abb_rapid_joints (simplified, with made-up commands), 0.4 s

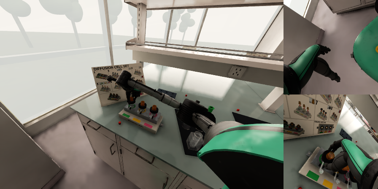R joints 64 39 -51 92 27 -107 84, 583 -279 965, 0 0 -100, 57 -82 0, 48, tips 15 14 124, 23 77 125, 6 76 125, -10 43 56, -22 42 51. L joints -25 9 0 60 3 0 -4, 131 312 418, -13 16 -98, -99 7 14, 96, tips 15 12 123, 21 -106 124, 4 -106 125, -13 -107 122, -28 -104 102. Torso joints 268. Base. Head -32 28. Camera 122 -48 1343, 70 -47 -54, -53 -85 5
T_ROB_R: MoveAbsJ [63.9,39.5,-51.2,92.2,26.7,-106.8,84.4], v10, fine, tool0;
T_ROB_R: g_MoveTo 47.8;
T_ROB_R: Set_thumb [15.1,13.8,124.5];
T_ROB_R: Set_index [23.4,77.2,125.5];
T_ROB_R: Set_middle [5.7,76.0,125.4];
T_ROB_R: Set_ring [-10.1,42.7,55.6];
T_ROB_R: Set_little [-21.9,41.6,50.8];
T_ROB_L: MoveAbsJ [-24.7,9.5,0.4,59.7,3.5,-0.3,-4.1], v10, fine, tool0;
T_ROB_L: g_MoveTo 96.0;
T_ROB_L: Set_thumb [15.0,12.0,123.1];
T_ROB_L: Set_index [21.1,-105.7,124.2];
T_ROB_L: Set_middle [4.0,-106.2,125.3];
T_ROB_L: Set_ring [-12.5,-106.9,121.5];
T_ROB_L: Set_little [-28.1,-104.4,102.2];
Set_torso [268.4];
Set_base [0.0,0.0,0.0];
Set_head [-32.0,28.1];

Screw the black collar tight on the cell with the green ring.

T_ROB_R: MoveAbsJ [58.5,54.7,-47.2,100.1,47.5,-75.4,40.7], v200, fine, tool0;
T_ROB_R: g_MoveTo 55.4;
T_ROB_R: Set_thumb [15.2,10.4,124.5];
T_ROB_R: Set_index [23.4,80.7,125.5];
T_ROB_R: Set_middle [5.7,80.5,125.5];
T_ROB_R: Set_ring [-10.7,42.1,56.0];
T_ROB_R: Set_little [-21.4,41.1,51.6];
T_ROB_L: MoveAbsJ [-24.7,9.5,0.3,59.7,3.5,-0.3,-4.1], v10, fine, tool0;
